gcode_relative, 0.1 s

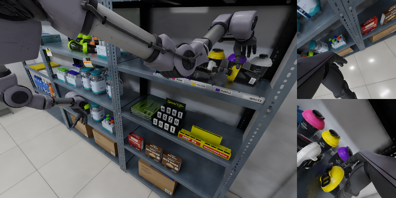R 692 -601 1371, 22 -26 -94, 96 -8 25, 96, tips 15 -9 124, 26 103 125, 5 103 125, -16 103 122, -39 99 105. L 330 262 858, -50 0 -87, -85 -18 49, 96, tips 15 12 123, 26 -105 124, 5 -106 125, -16 -106 122, -40 -102 103. Base. Camera -109 -518 1529, 77 40 -50, 47 -88 3

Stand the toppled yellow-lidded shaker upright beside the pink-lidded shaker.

T1 G91 G1 X0.8 Y-4.6 Z0.1 A0.6 B-0.3 C-1.0 S96.0
